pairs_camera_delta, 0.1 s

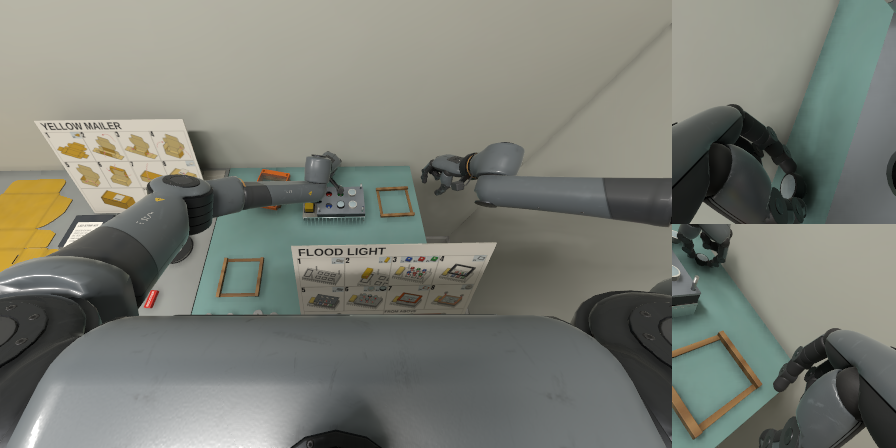R 302 -123 701, 1 46 89, -41 -81 43, 22, tips 17 20 123, 26 73 125, 6 44 75, -13 40 66. L -32 -189 854, -24 22 94, -50 80 -32, 12, tips 17 -26 124, 25 -66 125, 6 -44 75, -13 -40 66. Base. Head 0 62. Camera 687, 0 -47 -88

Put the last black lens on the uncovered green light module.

R: position x=+0 y=+0 z=+0 grip=-1 thumb thumb_x=+0 thumb_y=+0 thumb_z=+0 index index_x=+0 index_y=+1 index_z=+0 middle middle_x=+0 middle_y=+0 middle_z=-1 ring ring_x=+0 ring_y=+1 ring_z=-1 | L: position x=+0 y=+0 z=+0 grip=-3 thumb thumb_x=+0 thumb_y=-2 thumb_z=+0 index index_x=+0 index_y=+4 index_z=-1 middle middle_x=+0 middle_y=+0 middle_z=+0 ring ring_x=+0 ring_y=+0 ring_z=-1 | base forward=+0 left=+0 turn_left=+0.0 | head pan=+0.0 tilt=-0.1
